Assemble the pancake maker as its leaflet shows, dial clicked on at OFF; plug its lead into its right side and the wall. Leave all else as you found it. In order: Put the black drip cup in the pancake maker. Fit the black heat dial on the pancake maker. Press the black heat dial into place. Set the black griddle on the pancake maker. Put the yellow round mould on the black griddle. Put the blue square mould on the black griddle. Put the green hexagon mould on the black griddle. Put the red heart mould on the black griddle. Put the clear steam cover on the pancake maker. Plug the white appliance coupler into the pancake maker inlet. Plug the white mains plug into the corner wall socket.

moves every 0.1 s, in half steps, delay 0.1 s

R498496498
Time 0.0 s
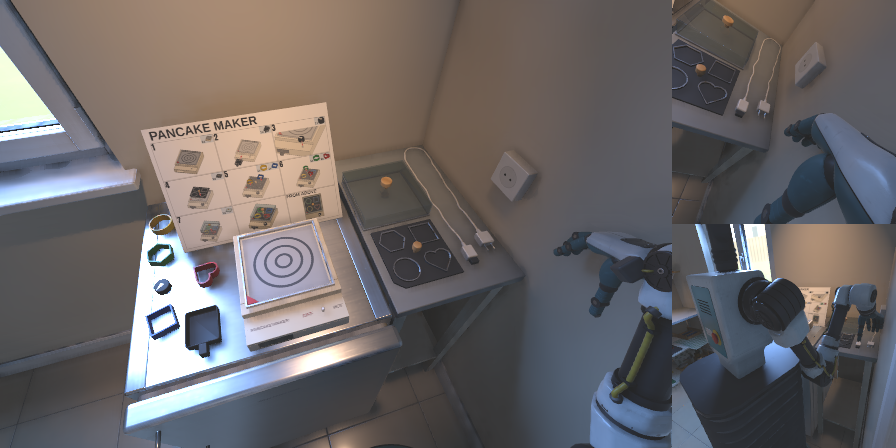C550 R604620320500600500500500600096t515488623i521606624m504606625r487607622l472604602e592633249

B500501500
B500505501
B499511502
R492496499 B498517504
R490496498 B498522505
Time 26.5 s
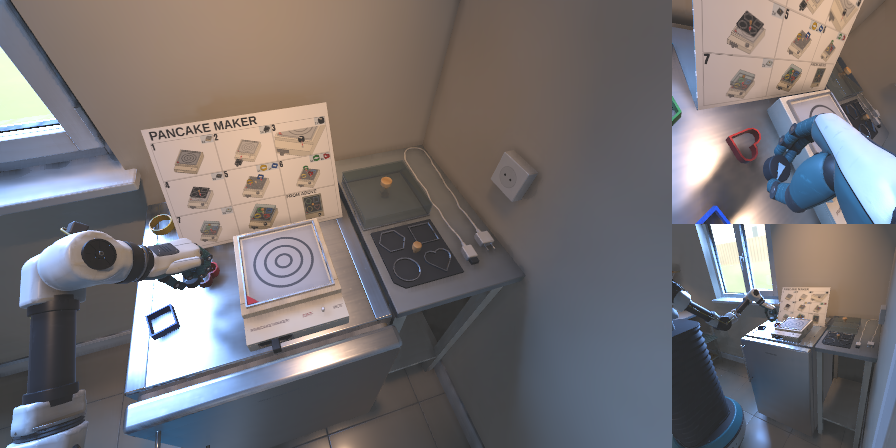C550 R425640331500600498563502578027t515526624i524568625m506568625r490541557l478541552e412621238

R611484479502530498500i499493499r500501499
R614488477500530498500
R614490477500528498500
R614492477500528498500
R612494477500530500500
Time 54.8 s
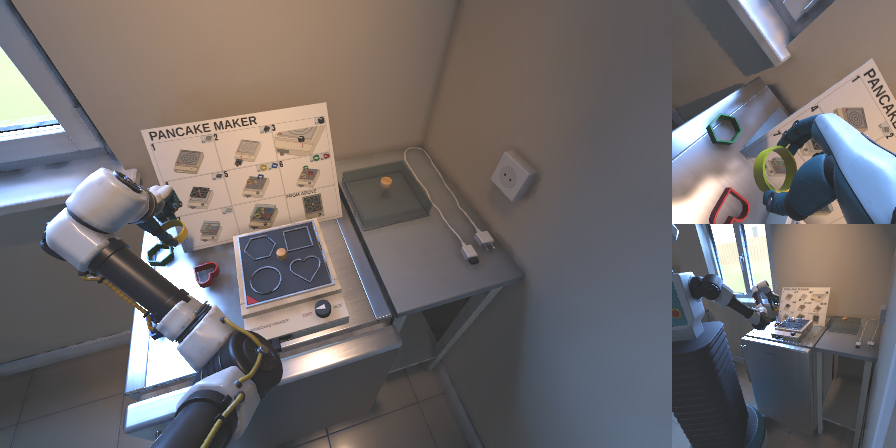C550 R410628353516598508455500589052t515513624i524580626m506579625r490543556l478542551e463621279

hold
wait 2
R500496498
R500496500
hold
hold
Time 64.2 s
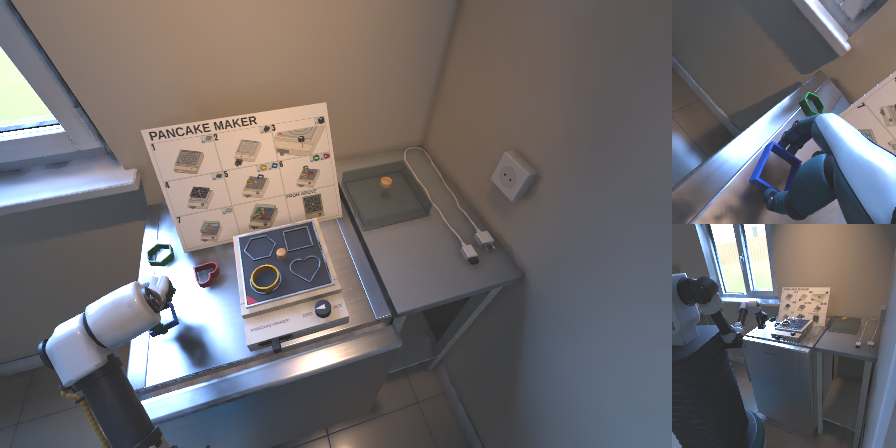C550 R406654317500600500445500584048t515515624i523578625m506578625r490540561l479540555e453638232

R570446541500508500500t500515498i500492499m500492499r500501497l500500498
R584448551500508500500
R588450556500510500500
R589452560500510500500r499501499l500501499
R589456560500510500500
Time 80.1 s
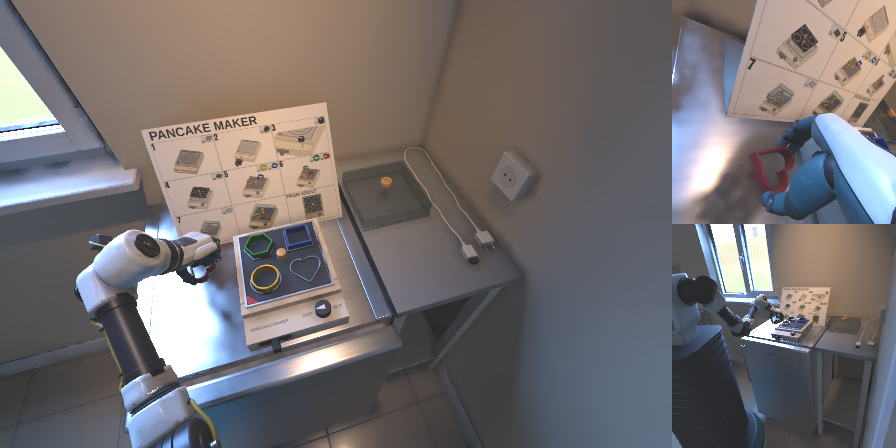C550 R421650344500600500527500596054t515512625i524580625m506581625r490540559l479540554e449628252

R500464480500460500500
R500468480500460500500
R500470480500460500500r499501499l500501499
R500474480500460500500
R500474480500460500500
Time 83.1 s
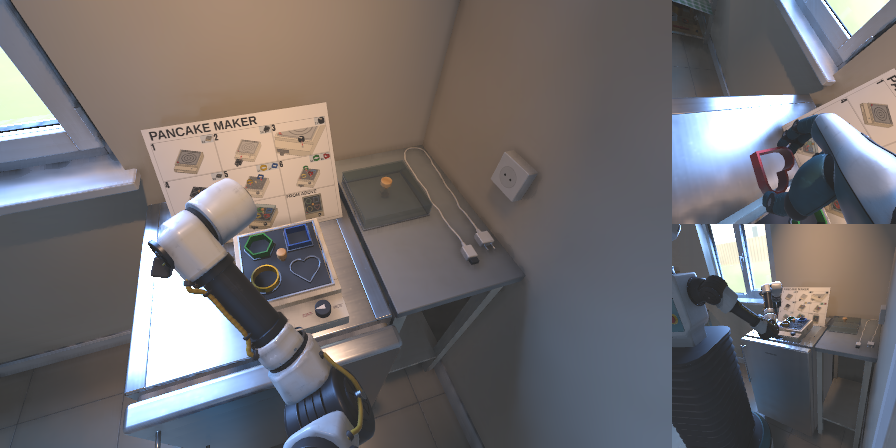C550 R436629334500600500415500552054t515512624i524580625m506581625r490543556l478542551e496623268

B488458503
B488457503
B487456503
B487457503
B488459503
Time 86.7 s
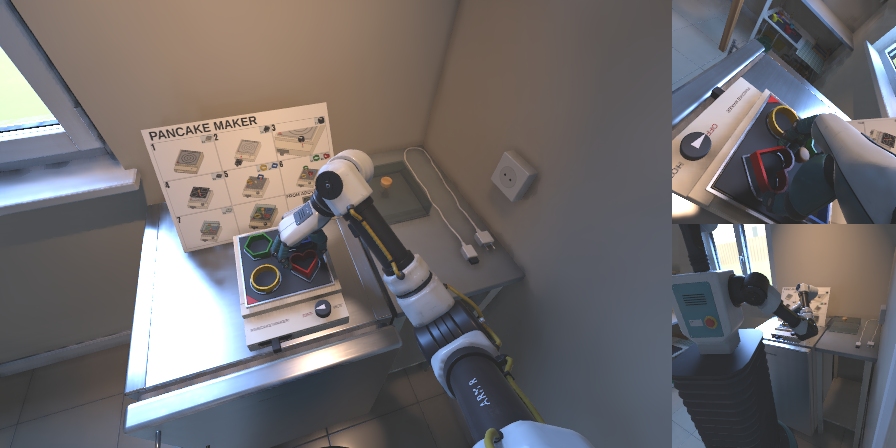C550 R480638343501600500405501470054t515512624i524581625m506582626r490543556l478542551e542620292

R503508496
R503512496
R500514498
R498512498
R498506498
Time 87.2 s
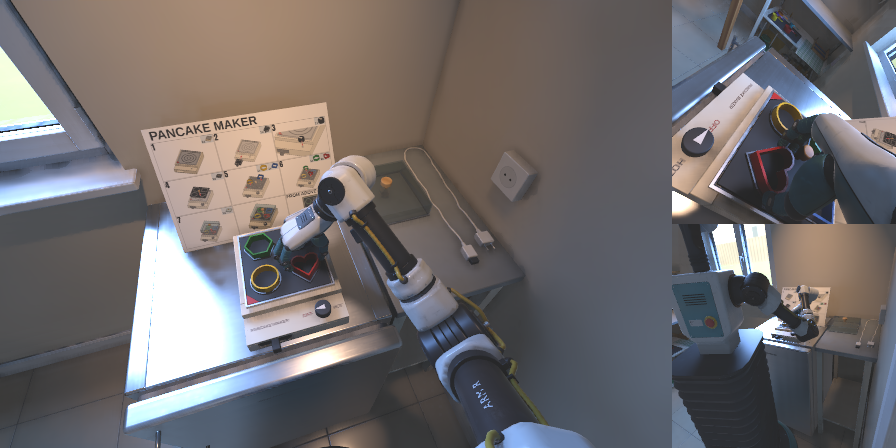C550 R481641343500600501405500470054t515512624i524581625m506582626r490543556l478542551e544621291

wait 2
R500498498t500508500i500496500m500496500
R500496498t500499500i500499500m500499500
Rt500498500i500502500m500502500
R498492498t500497500i500504500m500504500
R498484498m500503500
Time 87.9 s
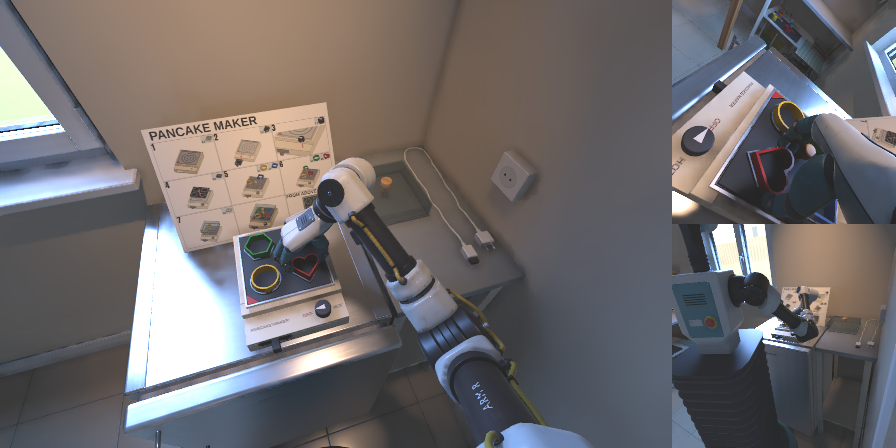C550 R481642343500600501405500470057t515509624i524581625m506582626r490543556l478542551e544621290

R500474498502502500500
R505464505500506500500r500499502l500499501
R514460515500512500500t500501500r500497503l501498505
R523466528500522500500r500498506l500499504
R533480540500530500500r500499504l501498504
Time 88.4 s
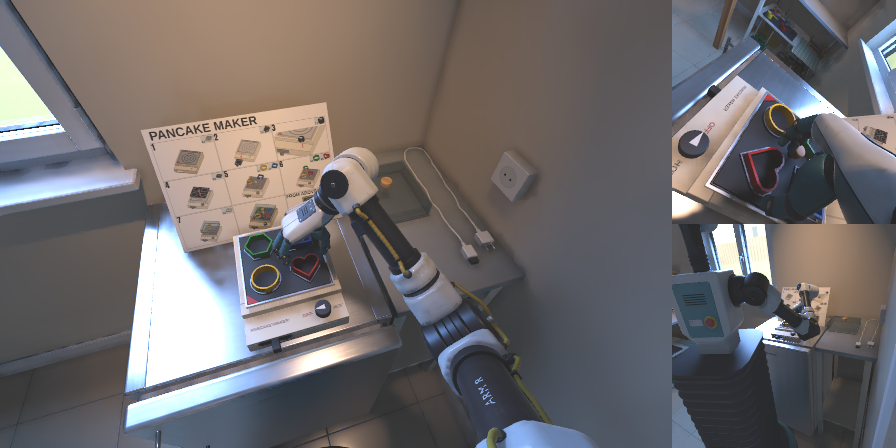C550 R482636344500600502404500474062t515508625i524585625m506585626r490541558l478540552e546618293

R538490549500536500500l501499504
R539494554500538500500r500500502l501499504
R539496554500538500500r500500502
R539498554500538500500r500500502
R541498554500538500500r500500502
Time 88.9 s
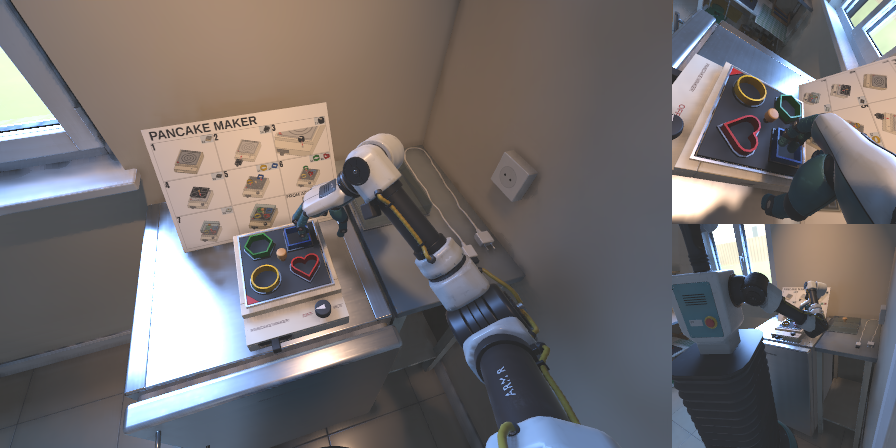C550 R491634357500600501400500504061t515509625i524585625m506585626r490540563l479539559e555612295

R541500554500538500500r500500502
R541502554502538500500
R541502554502538498500
R543502554500538498500
R541500556500538500500
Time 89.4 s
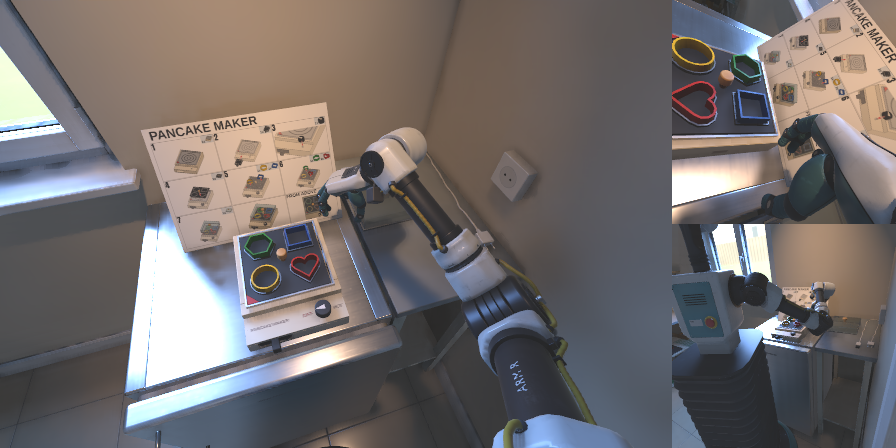C550 R502635372500600500407500537061t515509625i524585625m506585626r490540566l479539559e559608296

R541502556502538500500
R543502554502540500500
R543502554500538498500
R543502554500538498500
R541504554500538500500
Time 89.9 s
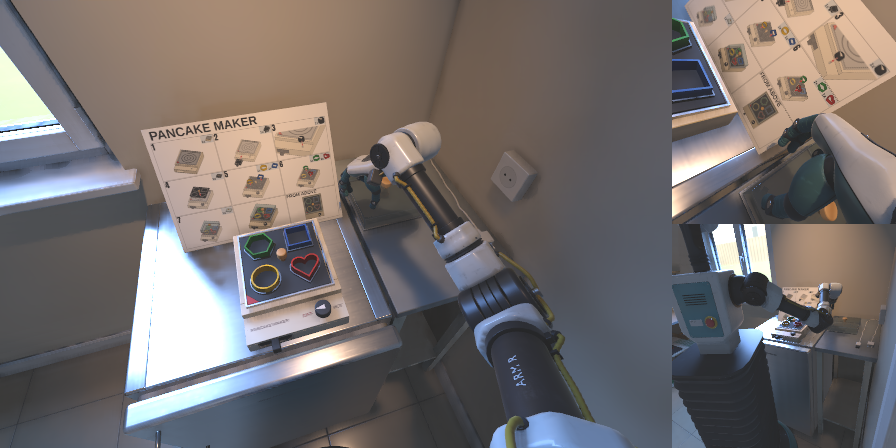C550 R514636387500600499425501567061t515509625i524585625m506585626r490540566l479539559e557606299

R543504554500538500500
R545502557502538498500
R545502555502538498500
R542502552502536498500
R536502547502532498500
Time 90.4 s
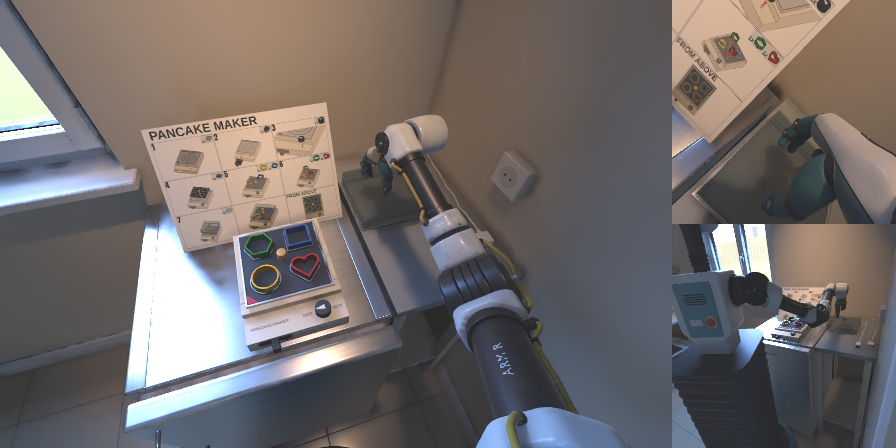C550 R525638402500600499452501588061t515509625i524585625m506585626r490540566l479539559e549603304

R528500535502524498500
R518500524502518498500
R510496510
hold
hold
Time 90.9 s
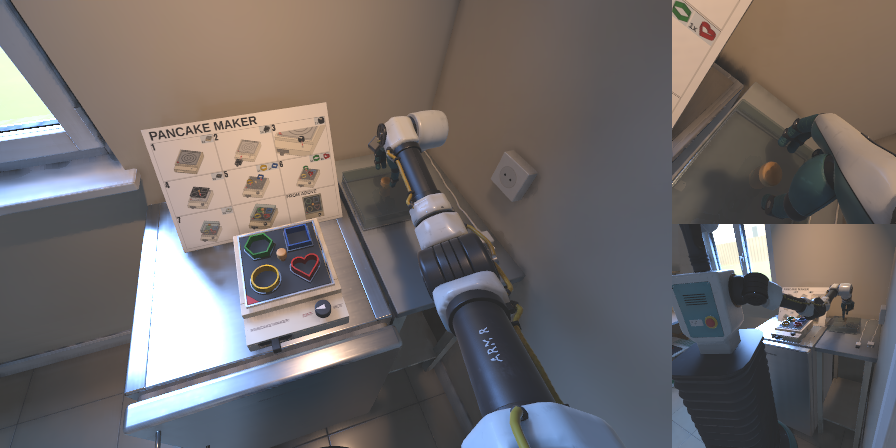C550 R532639411500600500470500595061t515509625i524585625m506585626r490540566l479539559e541598309

R499496496500500500500
hold
R499496496
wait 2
R501496494
hold
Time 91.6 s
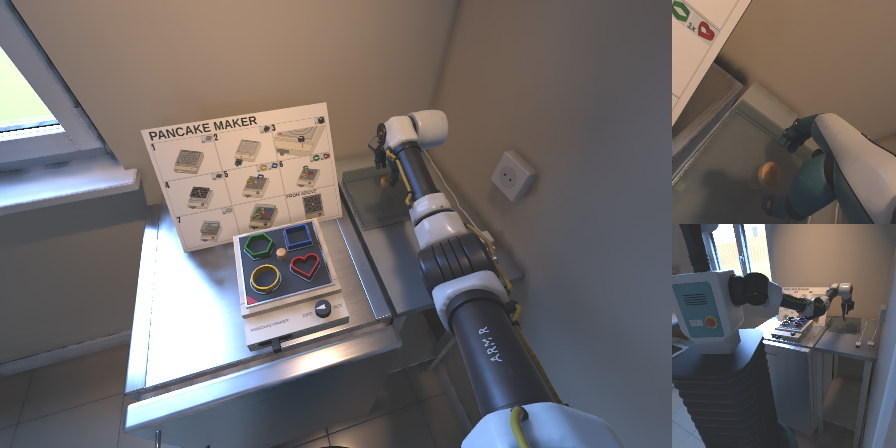C550 R532639411500600500470500595061t515509625i524585625m506585626r490540566l479539559e541598309

hold
R499494494
hold
hold
R501508496t500504500i499495500m500495500
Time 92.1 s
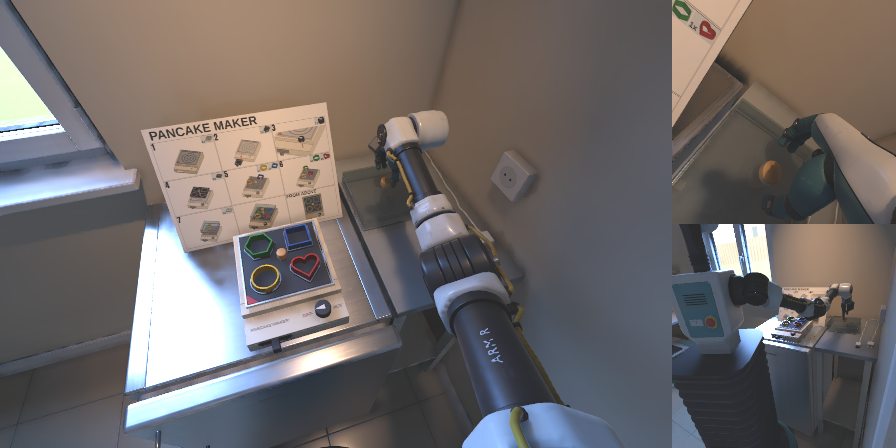C550 R532639411501600500470501595061t515509625i524585625m506585626r490540566l479539559e542598308

R503520496502502500500
R501528496t500504500i500495500m500495500
R501528496i500499500m500499499
R499516496t500507499i500497500m500497499r500500499l500501499
R499504496t500502500i500499500m500498500r500500501l500501500
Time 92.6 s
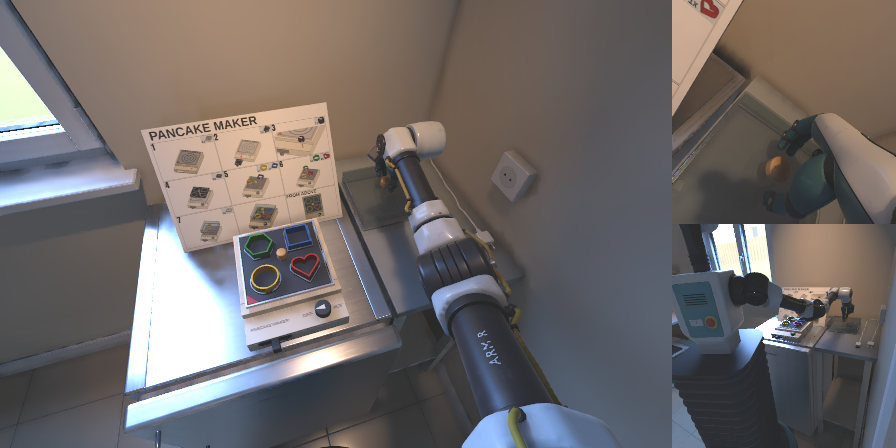C550 R532646411500600500471500596050t515515624i524579625m506579625r490540565l479539559e541600308

Rt500506500i500496500m500496500r500500499l500500499
Rt500498500i500501500m500501500r500500501l500500501
hold
Rt500504500i500495500m500495500
Rt500505500i500495500m500495500
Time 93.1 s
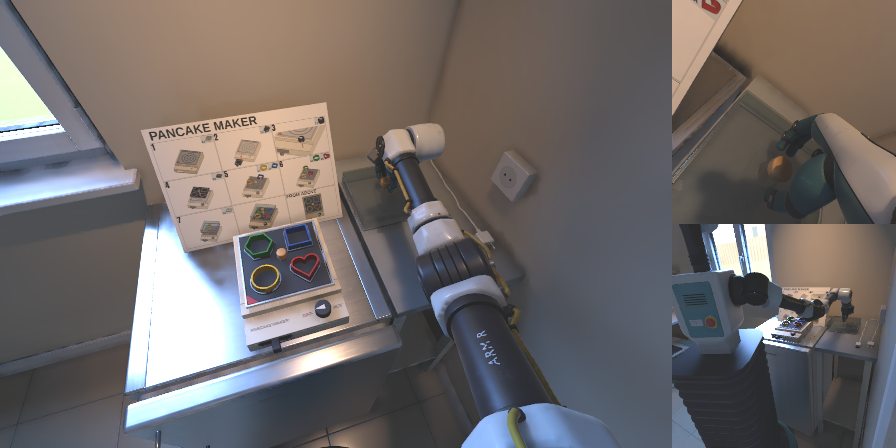C550 R532646411500600500471500596048t515516624i524578625m506578625r490540566l478539560e541600308

Ri500495500m500495500
Rt500504500i500495500m500496500
Rt500504500m500496500
Rt500504500i500495500m500496500
Rt500504500i500495500m500496500
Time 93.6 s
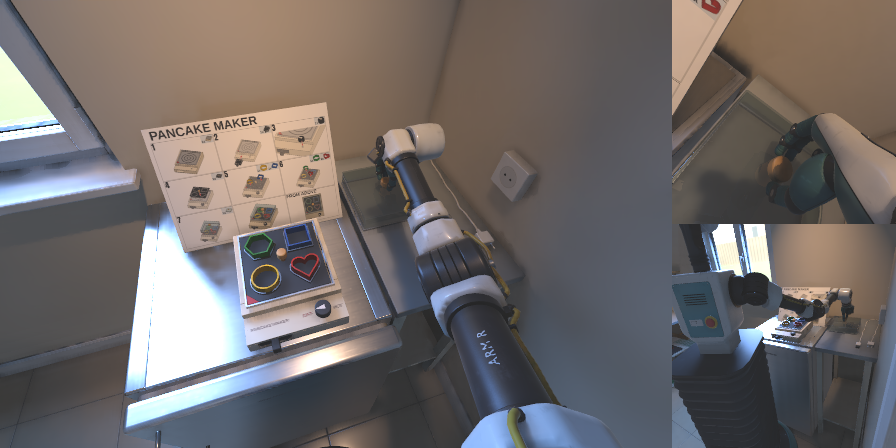C550 R532646411500600500471500596031t515523624i524569625m506570625r490540566l478539560e541600308

Rt500504500i500495500m500496500
Rt500504500i500495500m500495500
Rt500503499i500499499m500499499
Rt500508498i499497499m500497499r500500498l501500498
Rt501513497i499495498m500495498r500500497
R501490496r500500497l501500497
R501482496t501513497i499493498m500494498r500500497
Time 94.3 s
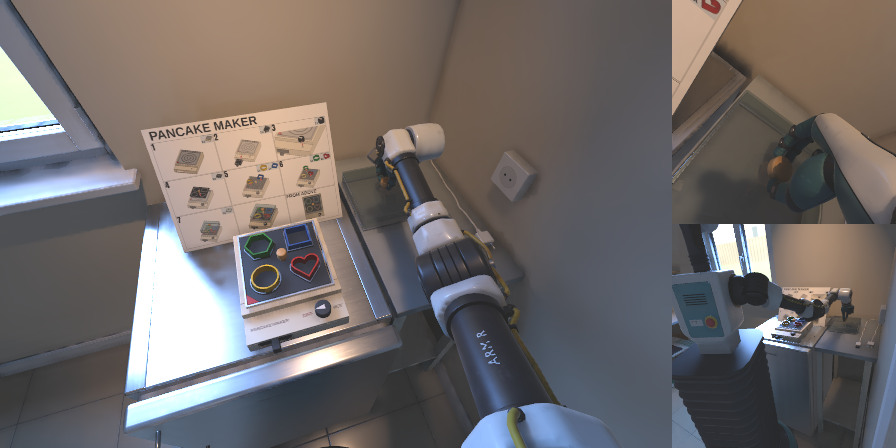C550 R532646411500600500471500596025t515526624i524566625m506567625r490540565l479539558e541600308

R501468492498500500500r500500497l501500498
R502452486496500499500r500500497l500500498
R506434475492502497500r500500497l500500498
R510420457487502492500
R510412441486500485500r500501497l500501498
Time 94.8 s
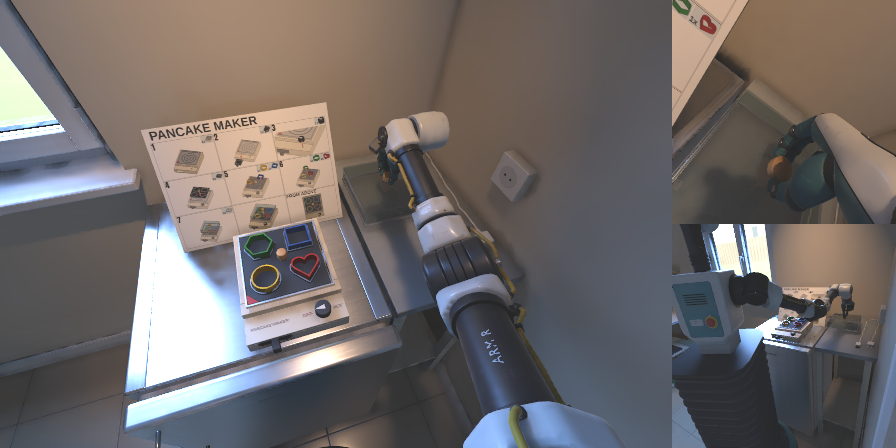C550 R533638409501600497472503596024t515527624i524565625m506567625r490540560l479539555e544599308

R509412426487496481500
R500418419490494478500
R485426414492490476500m500493498r499501499l500501498
R458440415495490483500
R432458425499494492500
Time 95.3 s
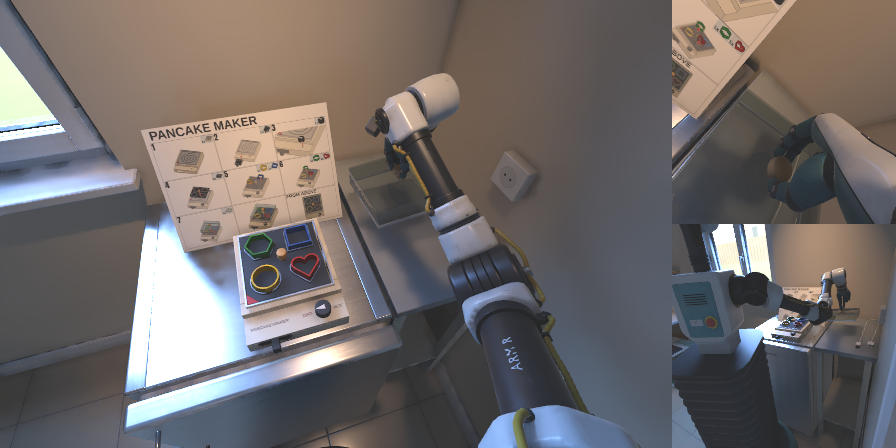C550 R533617389520597489469517594024t515527624i524565625m506567625r490541557l478541552e554601304

R411478438504498501500r500501499
R399490454506502509500
R392496465505504515500
R392496469505506517500
R390494466505506515500
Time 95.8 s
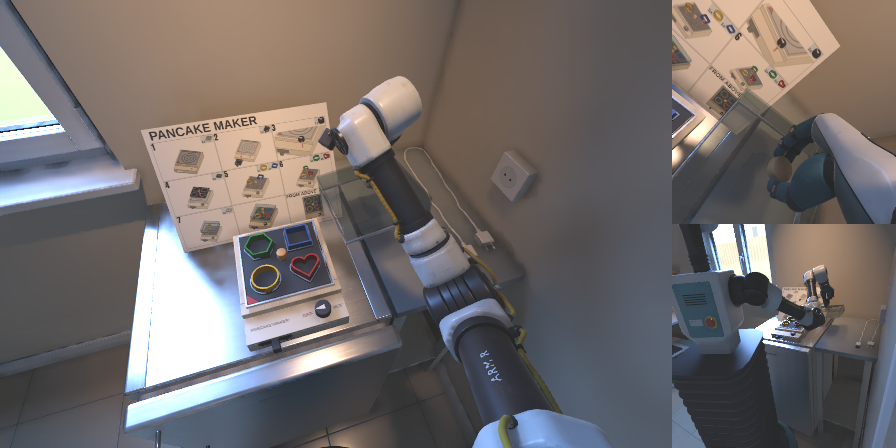C550 R512614377517598493469512594024t515527624i524565625m506567625r490542556l478541551e543609301

R393494461506504513500
R396496455506502509500
R402498448505502507500
R405504439
R411512431
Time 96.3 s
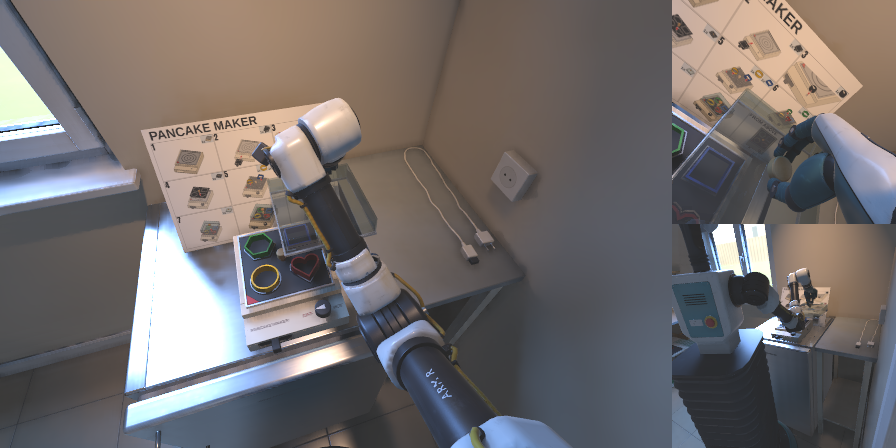C550 R485614368506600497471504596024t515527624i524565625m506567625r490542556l478541551e517618294

R419520429498500498500
R429526433
R445532444499500496500
R466532464
R483526479
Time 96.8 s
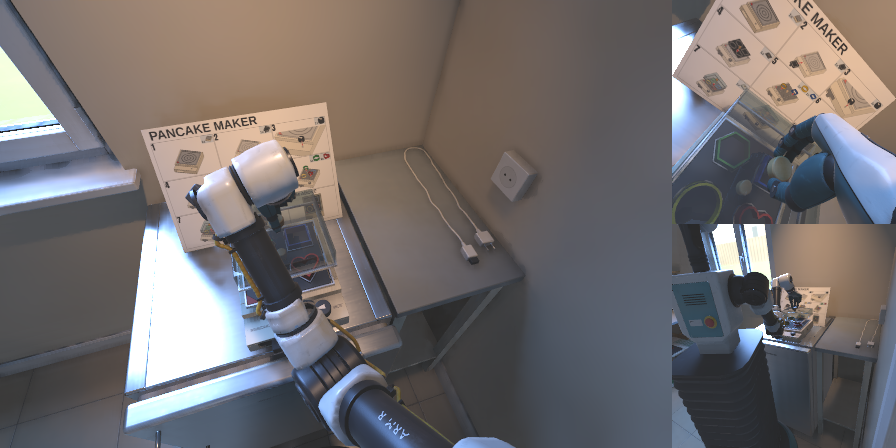C550 R465621350507600497472505596024t515527624i524565625m506566625r490542556l478541551e495624275

R494510491
hold
hold
hold
hold
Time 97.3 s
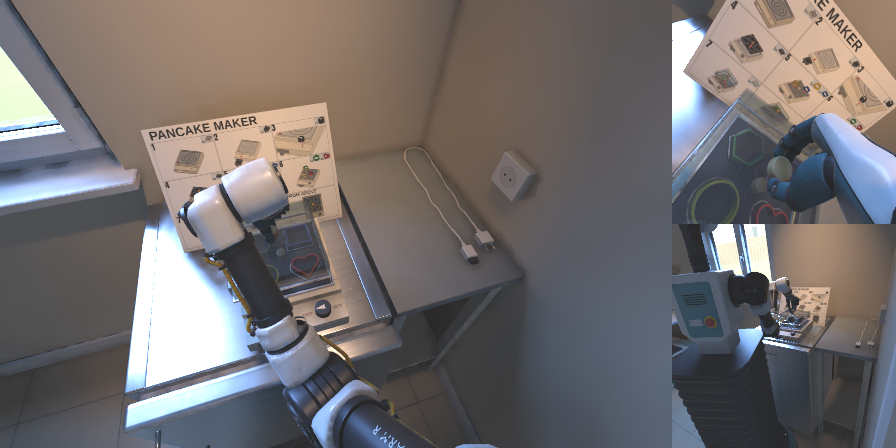C550 R464624349508600497472505596024t515527624i524565625m506567625r490542556l478541551e494624273

hold
R500496498
hold
hold
R498494498
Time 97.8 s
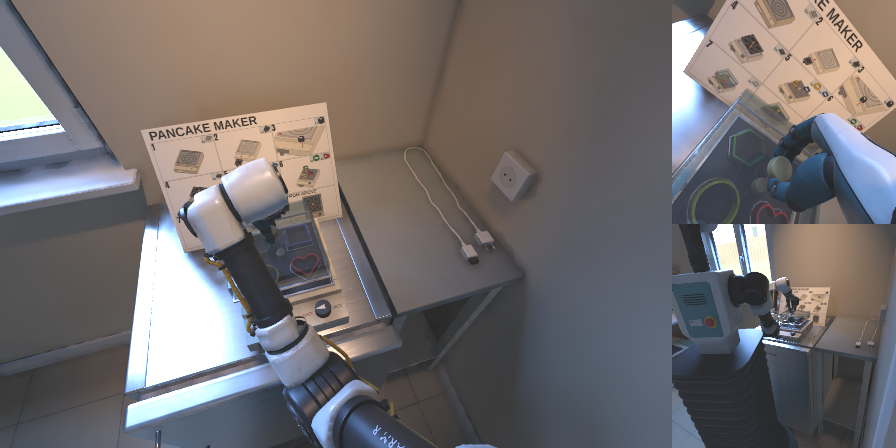C550 R463624349508600497472506596024t515527624i524565625m506567625r490542556l478541551e494625273

hold
R498496498
R501506496501500496500
R503516492501500492500
R508512489501500492500
R514504488
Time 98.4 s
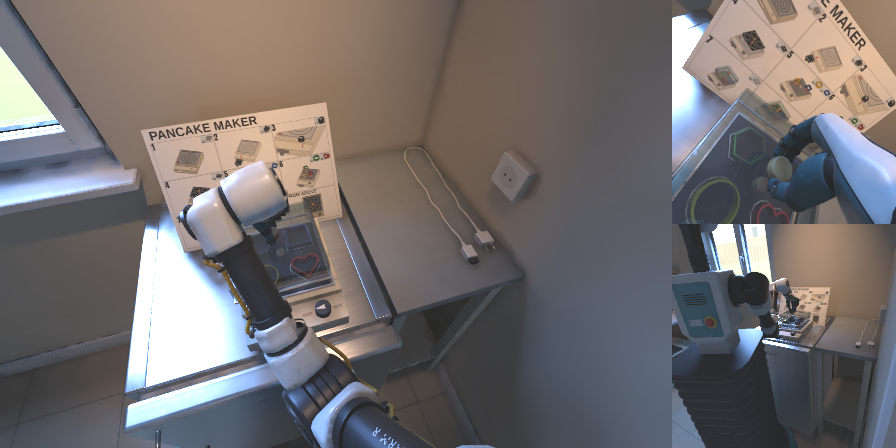C550 R464627349511599497472506596024t515527624i524565625m506567625r490542556l478541551e494626271

R516496489
R516498489502500502500
R510502492503500505500
R505506495505500507500
R503510494505500509500
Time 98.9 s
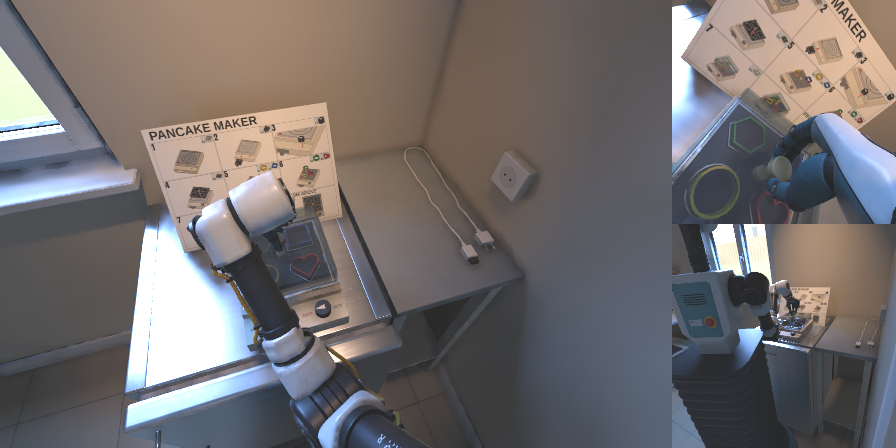C550 R467628347510599498472504596024t515527624i524565625m506567625r490542556l478541551e497628270

R503508494505500509500
R501504496
R498498498502500502500
R498496498
hold
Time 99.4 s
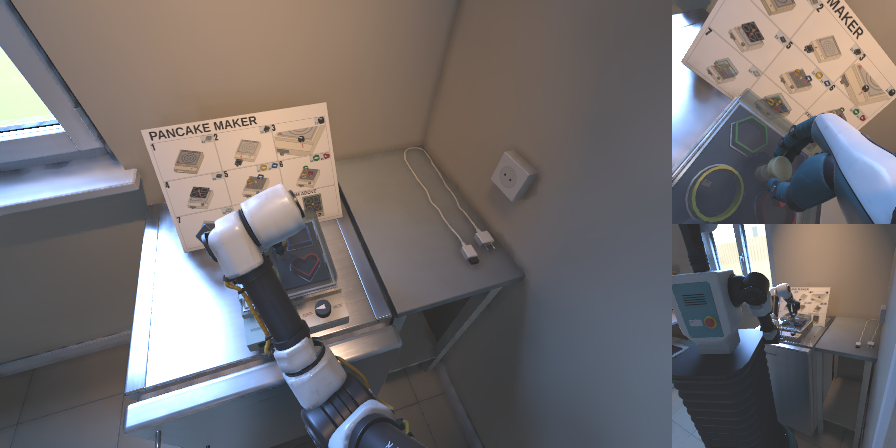C550 R467631347505600501472500596024t515527624i524565625m506566625r490542556l478541551e500630267

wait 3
R500496498i500494499m499493497r500501499l500501500
hold
R500498498
hold
hold
Rt500506499i499497500m500497499
R500496498t500499500i500499500m500500501
R501494496t500498500i500502500m500502500
R501492496t500496500i500504500m500504500
R501484496t500492499i500511499m500509499r500499502l500499501
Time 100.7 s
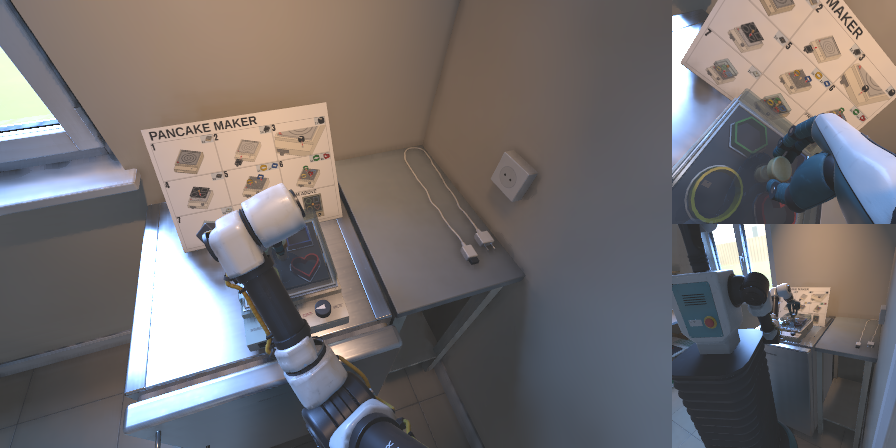C550 R468631347505600501472500596028t516524625i525567626m506568625r490543556l478542551e501630268

R500474498500498500500t500494500m500507500r500498506l501497503
R506462501500494500500i499505500r500499504l501497504
R513458506500488498500m501501500l501499505
R528468513498478498500r500499505l500500504
R540478517496470497500r500499505l500499503
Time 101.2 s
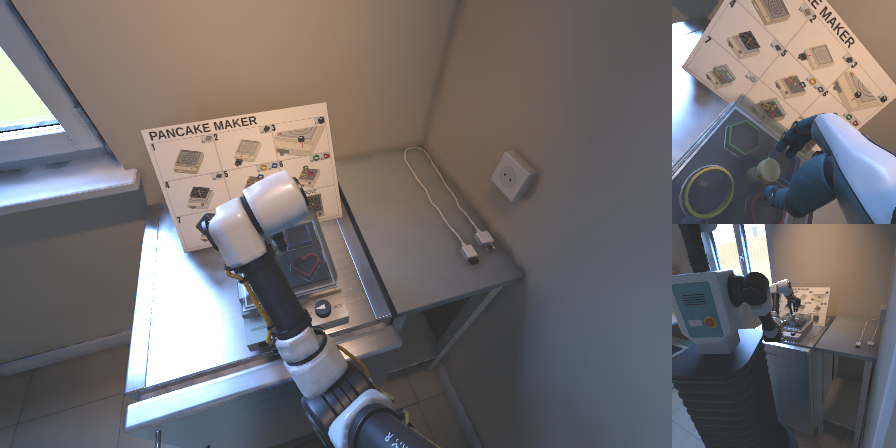C550 R469624348505600501468501595043t515518624i524576625m506575625r490541560l479539555e501628272

R547488520497466495500r500499504l500500502
R547490520497464495500r500500502l501500502
R547494520497462495500
R548496519499462496500
R549498519499462496500
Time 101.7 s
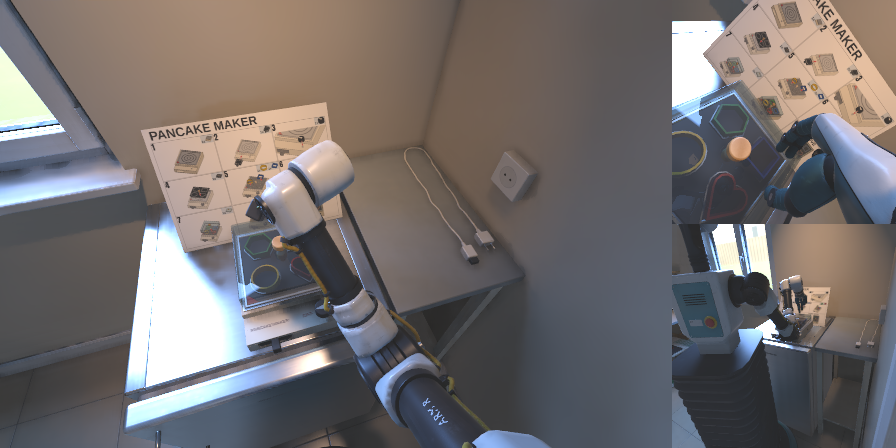C550 R480622354509600500441505581043t515518625i523575626m507575625r490540566l479539559e522626286

R549498521498462498500
R549500521498462498500
R549502521499462496500
R547500520499462496500
R547500520500462498500
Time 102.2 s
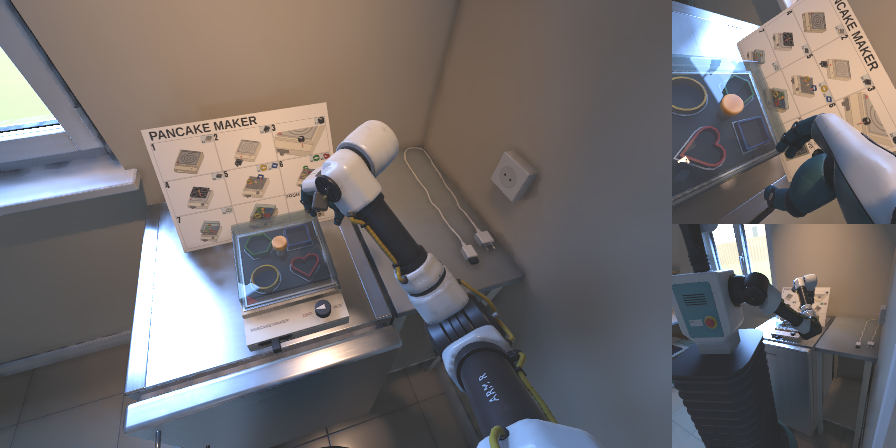C550 R495623360513599503416509553043t515518625i523575626m507575625r490540566l479539559e552614295

R549500521500464498500
R551500521501464496500
R551500521501462496500
R549500521501462496500
R549500521503462496500
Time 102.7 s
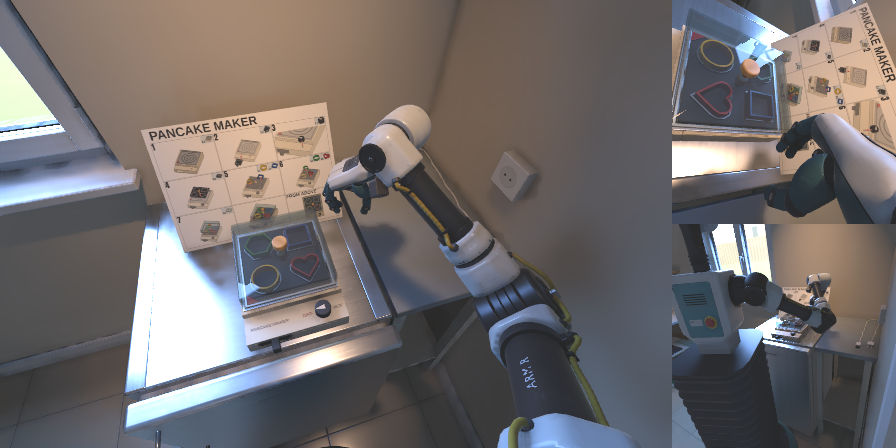C550 R507624366515599507404512526043t515518625i523575626m507575625r490540566l479539559e564604298

R549500519503464496500
R548500517501466496500
R542500516501468496500
R530500511502476498500
R523498508502482498500
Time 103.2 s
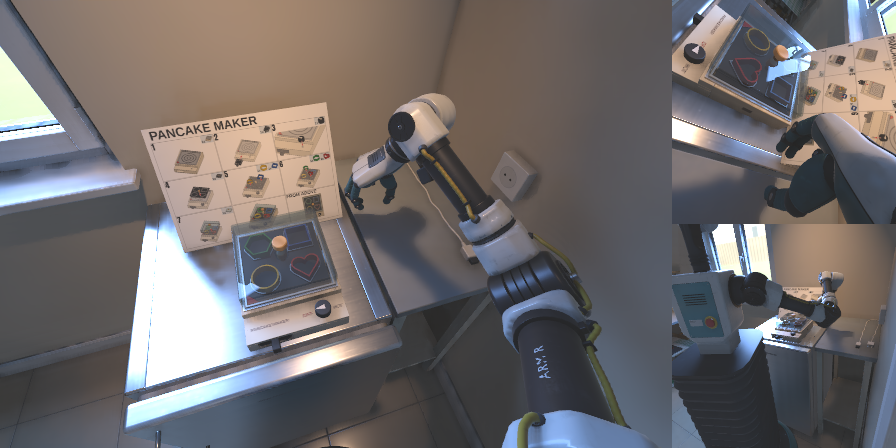C550 R519625371514598513401515495043t515518625i523575626m507575625r490540566l479539559e566598301

R512496502500490498500
hold
hold
hold
hold
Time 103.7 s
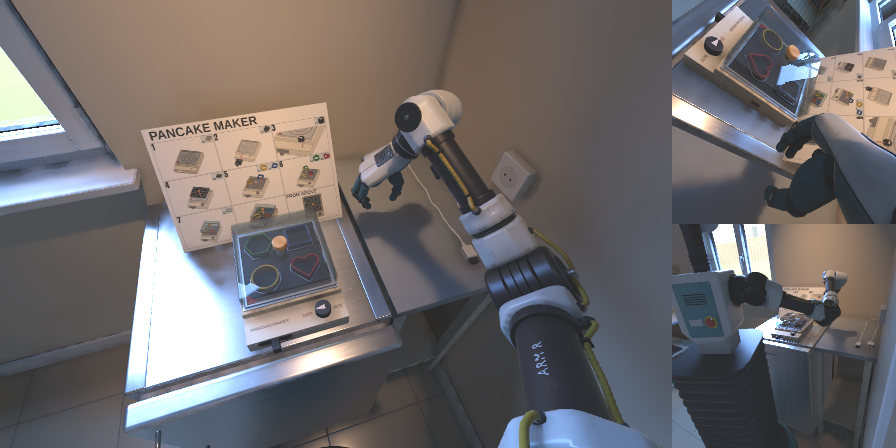C550 R522625373514598515402516487043t515518625i523575626m507575625r490540566l479539559e565597301

hold
R500496498
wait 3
B500499496
B501499482
B501498465
B502498450
